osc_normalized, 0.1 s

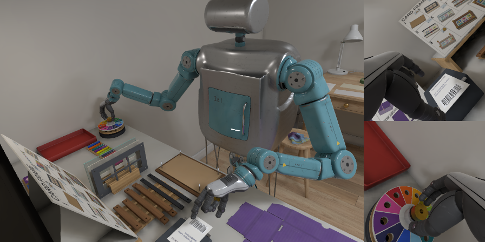R 320 -692 916, 0 0 -100, 24 -97 0, 44, tips 15 17 125, 24 76 125, 7 77 126. L 495 195 950, 48 -12 -87, -84 23 -49, 54, tips 15 1 124, 16 -94 125, 6 -43 74. Base. Camera 849 511 1496, -60 -66 -46, -71 70 -8

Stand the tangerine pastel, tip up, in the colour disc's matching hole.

[0.026, 0.004, 0.125, -0.011, 0.007, 0.041, 0.07, 0.000, 0.000, 0.000, 0.000, 0.000, 0.000, 0.000, 0.000, 0.000, -0.047, -0.078, 0.059, 0.013, -0.128, -0.022, -0.14, 0.000, 0.000, 0.000, 0.000, 0.000, 0.000, 0.000, 0.000, 0.000, 0.000, 0.000, 0.000]
